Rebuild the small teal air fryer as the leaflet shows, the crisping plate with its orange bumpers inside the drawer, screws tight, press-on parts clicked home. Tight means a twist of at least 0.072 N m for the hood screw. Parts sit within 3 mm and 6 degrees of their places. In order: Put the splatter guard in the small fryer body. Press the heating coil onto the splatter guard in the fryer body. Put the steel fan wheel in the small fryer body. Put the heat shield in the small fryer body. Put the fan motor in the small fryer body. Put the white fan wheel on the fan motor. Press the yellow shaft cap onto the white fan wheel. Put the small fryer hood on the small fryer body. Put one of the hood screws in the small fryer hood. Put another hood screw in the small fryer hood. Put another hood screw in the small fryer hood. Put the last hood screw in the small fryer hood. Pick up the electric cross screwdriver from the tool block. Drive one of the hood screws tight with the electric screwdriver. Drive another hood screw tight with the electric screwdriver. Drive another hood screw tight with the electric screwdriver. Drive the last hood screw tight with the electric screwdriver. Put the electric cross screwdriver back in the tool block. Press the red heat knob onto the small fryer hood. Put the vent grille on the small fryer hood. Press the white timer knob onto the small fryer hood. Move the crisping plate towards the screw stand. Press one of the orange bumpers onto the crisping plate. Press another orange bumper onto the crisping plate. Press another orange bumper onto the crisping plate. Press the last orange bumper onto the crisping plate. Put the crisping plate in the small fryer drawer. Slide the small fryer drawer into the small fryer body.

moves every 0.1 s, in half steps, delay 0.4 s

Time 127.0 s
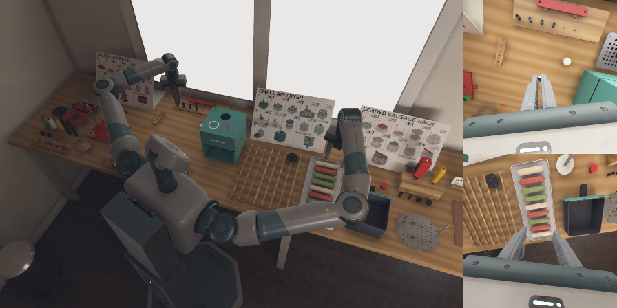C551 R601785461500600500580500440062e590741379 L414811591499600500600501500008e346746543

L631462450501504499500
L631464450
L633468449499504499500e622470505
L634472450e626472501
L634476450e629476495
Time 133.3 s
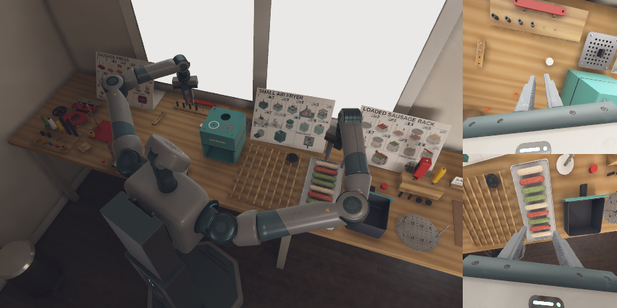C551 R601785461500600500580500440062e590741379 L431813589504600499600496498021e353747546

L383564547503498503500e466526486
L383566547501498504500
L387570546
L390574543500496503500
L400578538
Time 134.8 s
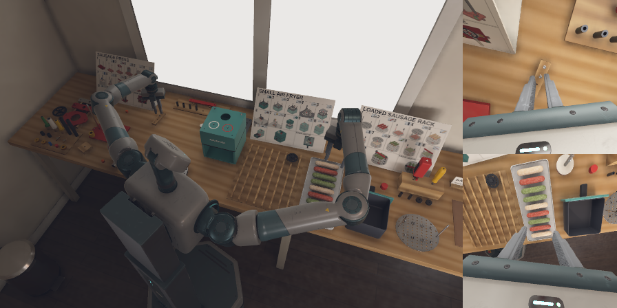C551 R601785461500600500580500440062e590741379 L375851612500600500600500503021e335764539

hold
hold
L501496496
L503494494
hold
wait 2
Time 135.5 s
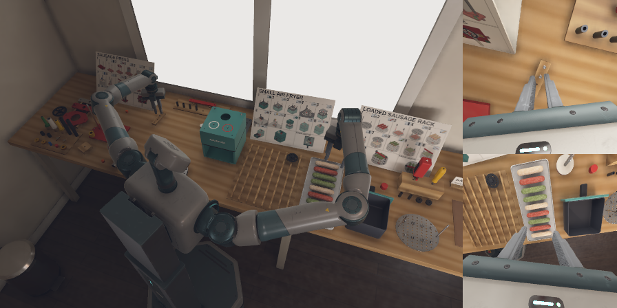C551 R601785461500600500580500440062e590741379 L376851612500600500600500503021e335764539

L500512497
L500526497
L499536496
L500534497e514504506
L499522496e510504507
Le509502506
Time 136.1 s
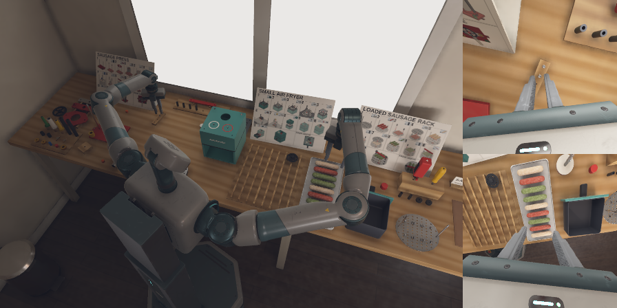C551 R601785461500600500580500440062e590741379 L376851612500600500600500503021e335764539

hold
L500498497500500500479
hold
hold
hold
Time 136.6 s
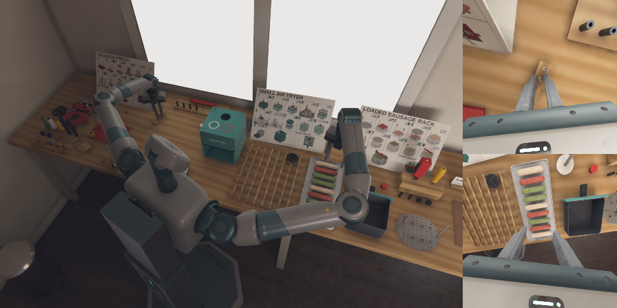C551 R601785461500600500580500440062e590741379 L376857612500600500600500503021e336765540

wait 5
L500500500
hold
hold
hold
L500472497
L500442497
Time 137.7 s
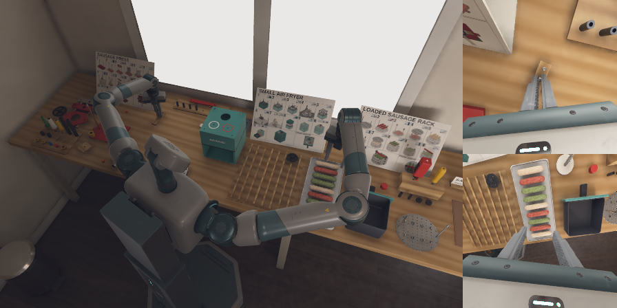C551 R601785461500600500580500440062e590741379 L376857612500600499600500503008e336765540

L504406493
L511384489e491462492
L532380473500502500500
L551386457500504500500
L572400442499508501500
L583410433499508501500
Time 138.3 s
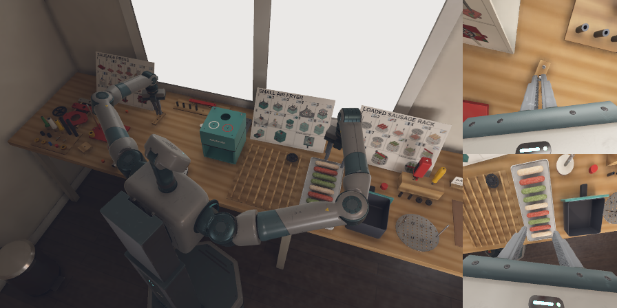C551 R601785461500600500580500440062e590741379 L376850612500600500600500503008e335763539

L593420426499510501500
L597428422499508499500
L600434419499510499500e527468513
L602440418499510499500e533468515
L604444418499510499500e542464520
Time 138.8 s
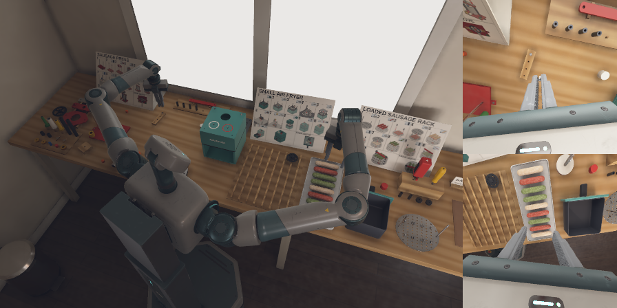C551 R601785461500600500580500440062e589741379 L387827604500600501600500499008e333756537

L606448416497510500500e551466522
L606450416497510500500e558464524
L606452416499510499500e564462524
L604456415499510499500
L606458413499510499500
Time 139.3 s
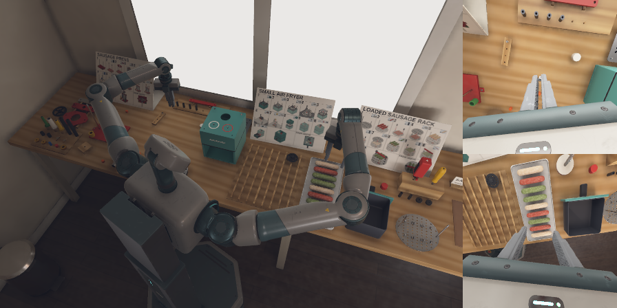C551 R601785461500600500580500440062e590741379 L407814588500600501600500493008e337751539

L606460413499510499500
L609462413499510499500e586458521
L609464413499510499500e592456518
L609468413499510499500e598456515
L607470412499510499500e603460512
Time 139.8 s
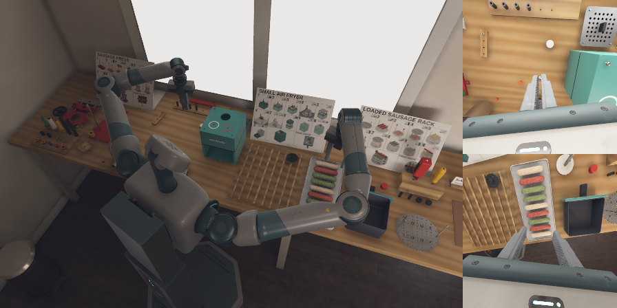C551 R601785461500600500580500440062e590741379 L427805572500600500599500486008e349743543

L609472413499510499500e608460508
L609476413499510499500
L609480413500510500500
L610484412500510500500
L609490413499510499500
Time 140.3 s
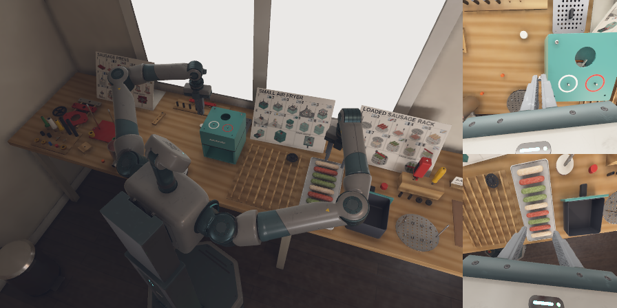C551 R601785461500600500580500440062e590741379 L450798555500600500598500479008e367734547

L606502413499510499500e619482488
L597514419499510499500e612490487
L575528439500508497500e589500490
L547534462
L521528482
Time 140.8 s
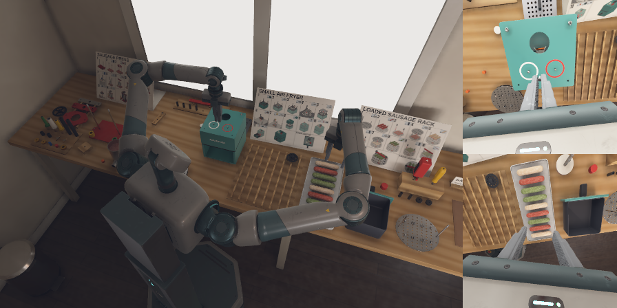C551 R601785460500600500580500440062e590741379 L476794535499600500596501472008e392727547

hold
hold
hold
hold
hold
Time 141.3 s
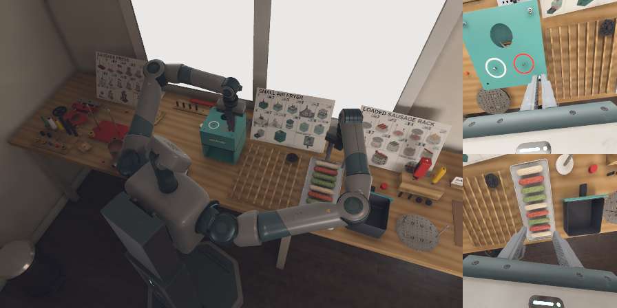C551 R602785460500600500580500440062e590741379 L491799523500600500594500467008e408726545

hold
L494500500
L493500501
hold
L496498501
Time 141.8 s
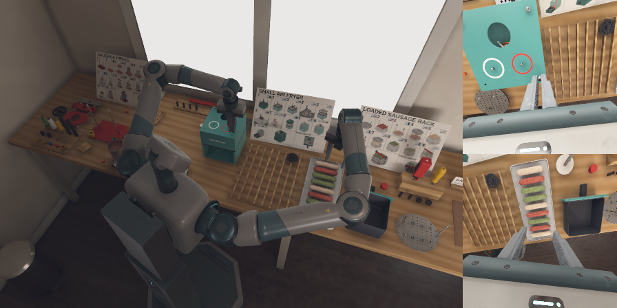C551 R601785460500600500580500440062e590741379 L491799523500600500594500467008e408726545

hold
hold
L494510494
L493520490
L493526490
L494524494
